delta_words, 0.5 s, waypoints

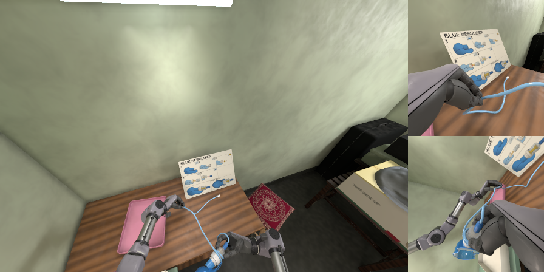R 80 745 131, -77 -29 -56, -63 28 72, 27, tips 13 29 124, 23 71 125, 5 72 126, -12 43 56, -28 40 51. L -139 897 384, 56 83 2, -14 12 -98, 0, tips 15 -39 126, 21 -53 126, 5 -51 127, -11 -47 122, -28 -49 110. Base. Head 6 40. Camera 1028, 0 64 77, 100 0 0

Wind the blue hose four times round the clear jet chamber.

R right 62 up 118 away 36 tipaway 7 cw 10 tipleft 17 close 14t508544477i498476492m500474489r500500500l500500500 L right 103 up 50 near 6 tipnear 3 cw 2 tipright 16t502479492i499510496m500508496r500500500l500500500 B500500500 E499500
